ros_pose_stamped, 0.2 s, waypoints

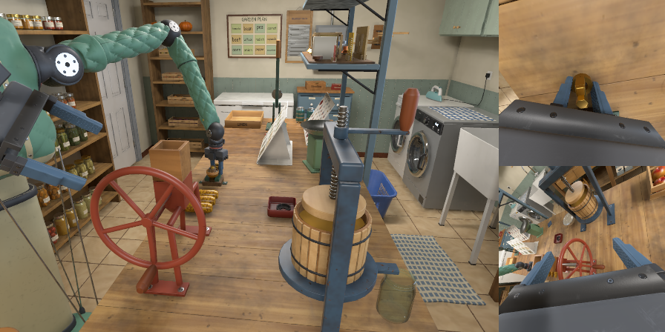R 783 -111 486, 42 69 -59, 58 -70 -41, 110. L 334 770 15, 0 0 -100, 100 2 0, 35. Base. Camera 1234 -358 650, -49 78 -39, 85 53 -1
right_pose: {position: {x: 0.7826, y: -0.1115, z: 0.4857}, orientation: {x: -0.864, y: -0.216, z: -0.323, w: 0.320}}
right_gripper: {position: 0.1100}
left_pose: {position: {x: 0.3342, y: 0.7703, z: 0.0152}, orientation: {x: 0.699, y: 0.715, z: -0.001, w: 0.000}}
left_gripper: {position: 0.0348}
base: {forward: 0.0000, left: 0.0000, turn_left: 0.000}

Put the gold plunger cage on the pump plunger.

right_pose: {position: {x: 0.7829, y: -0.1103, z: 0.4856}, orientation: {x: -0.864, y: -0.216, z: -0.324, w: 0.321}}
left_pose: {position: {x: 0.3342, y: 0.7715, z: 0.0452}, orientation: {x: 0.699, y: 0.715, z: -0.001, w: 0.000}}
left_gripper: {position: 0.0247}
